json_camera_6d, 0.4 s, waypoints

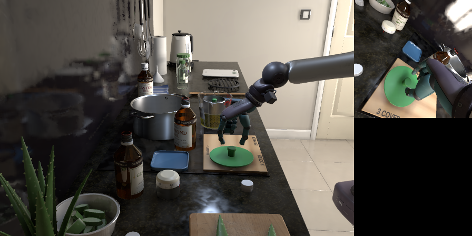R 172 70 1048, 0 93 36, -100 -3 8, 27, tips 15 18 124, 15 76 126, 6 43 74, -10 40 66, -22 39 60. Base. Camera 520, 0 -93 -37
{"arm": {"position": [0.172, 0.070, 1.048], "rotation": [-0.083, 0.360, -0.929, -0.997, -0.028, 0.078], "gripper": 0.027, "thumb": [0.015, 0.018, 0.124], "index": [0.015, 0.076, 0.126], "middle": [0.006, 0.043, 0.074], "ring": [-0.010, 0.040, 0.066], "little": [-0.022, 0.039, 0.060]}, "base": [0.000, 0.000, 0.000]}

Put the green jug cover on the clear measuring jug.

{"arm": {"position": [0.172, 0.094, 1.058], "rotation": [-0.083, 0.361, -0.929, -0.997, -0.028, 0.078], "gripper": 0.027, "thumb": [0.015, 0.018, 0.124], "index": [0.015, 0.076, 0.125], "middle": [0.006, 0.043, 0.074], "ring": [-0.010, 0.040, 0.066], "little": [-0.021, 0.039, 0.059]}, "base": [0.000, 0.000, 0.000]}
